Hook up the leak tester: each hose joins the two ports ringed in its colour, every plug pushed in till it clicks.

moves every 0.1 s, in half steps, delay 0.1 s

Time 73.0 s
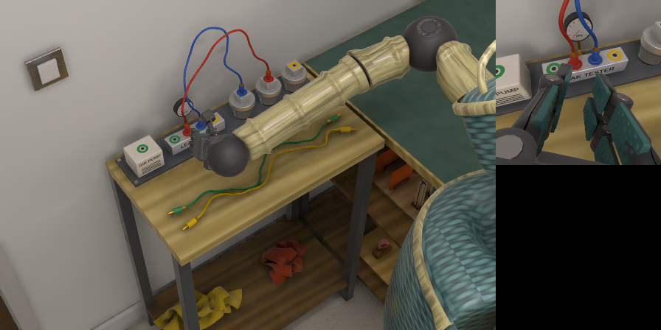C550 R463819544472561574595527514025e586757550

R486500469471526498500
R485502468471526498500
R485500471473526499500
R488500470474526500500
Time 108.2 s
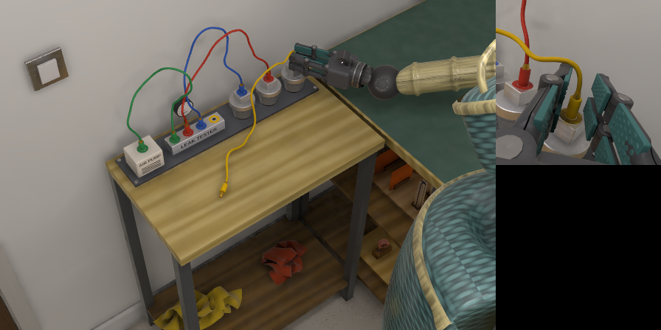C550 R524817613409500542542498591026e685779556

R527492488496500502500
R539486482489500501500e542494485
R544478479482498501500
R550468475474498500500
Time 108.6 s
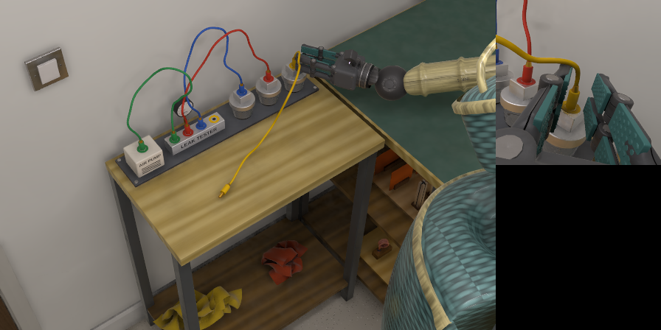C550 R529817611410502543543503590026e691777554

R548468471470498500500
R525484471464498497500
R503492470461498495500
R481498462462498493500
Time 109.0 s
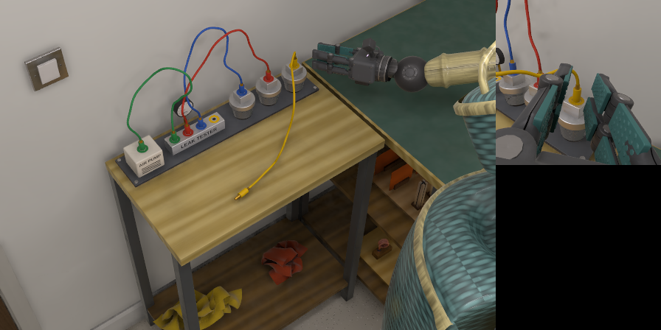C550 R538811605409512540542522588026e700766550

R464504455465498490500e448394515
R457510454464500487500e421374517
R454508454465502486500e410366511
R456508453464502485500e399364503
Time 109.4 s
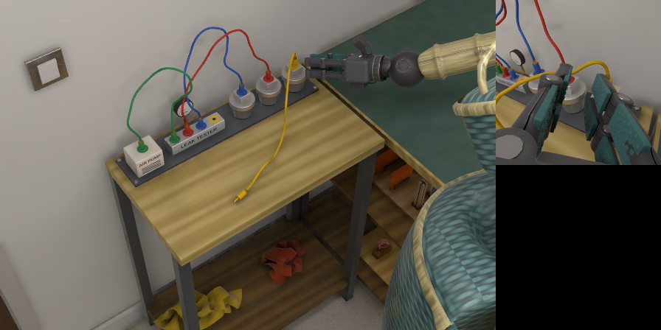C550 R533811597410525535542541581026e690746553

R456510453465502483500e392370495
R454508454468502480500e385372485
R454508454469504478500e379382477
R456508453470506477500e375390469
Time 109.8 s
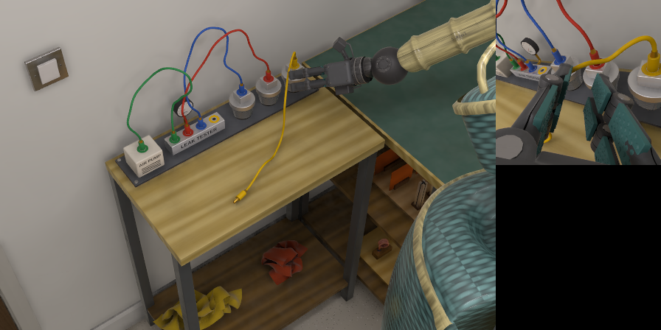C550 R522813586415545526550557565026e668719552

R454510452470506477500e373398462
R454510452471508475500
R457510451472510474500
R457510451475510473500
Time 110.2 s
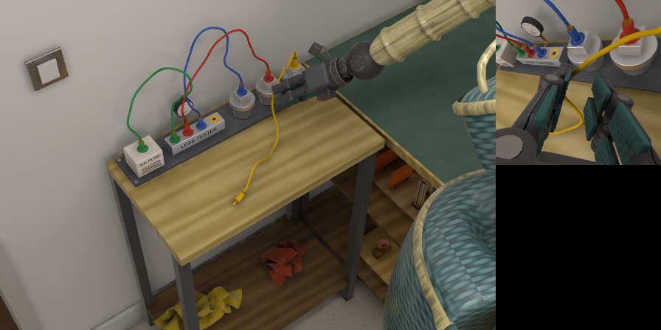C550 R513815577423561519561561551026e642698545

R455508450478512473500
R455510450479514471500e384452438
R454508449481516472500e396468445
R456510448481518472500e402478447
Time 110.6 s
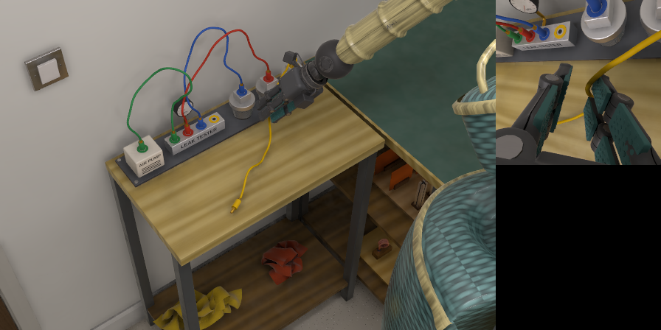C550 R502817565441580511578554532026e617686533

R456508448481518472500e410486453
R456510448484520472500e419496457
R458508450485522473500e425502462
R460510451487522475500e434510471
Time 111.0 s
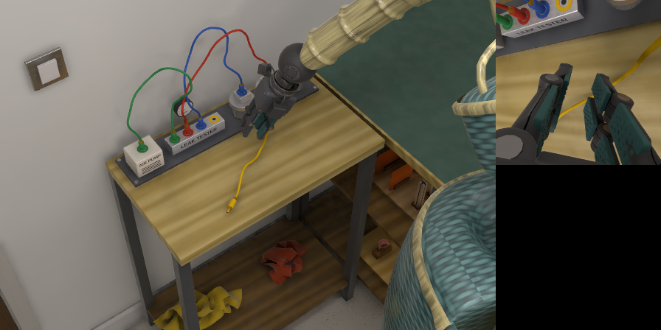C550 R493819554460591507591539513026e597682522

R461512452488524476500e439518481
R464520455491526475500e443528489
R466524459491528475500e448536495
R473532464492528478500e452544503
